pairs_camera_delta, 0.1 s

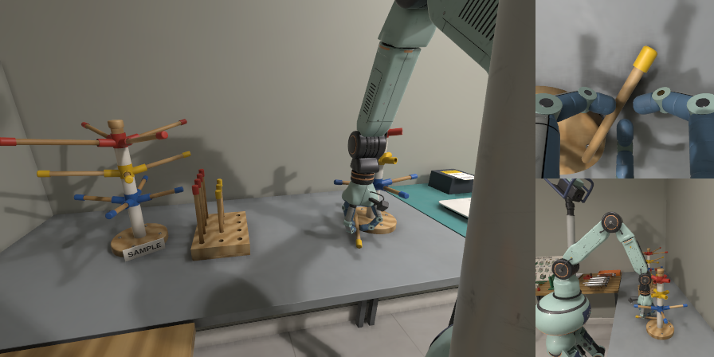R 259 150 707, 1 95 31, -97 -7 24, 21, tips 0 -19 132, 16 9 133, -16 10 132. Base. Camera 401, -2 -95 -33

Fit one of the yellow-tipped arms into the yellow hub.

position x=+0 y=+9 z=+2 rotation rx=+0.2 ry=-0.1 rz=+0.0 grip=+1 thumb thumb_x=+0 thumb_y=+0 thumb_z=+0 index index_x=+0 index_y=+0 index_z=+0 middle middle_x=+0 middle_y=+0 middle_z=+0 | base forward=+0 left=+0 turn_left=+0.0
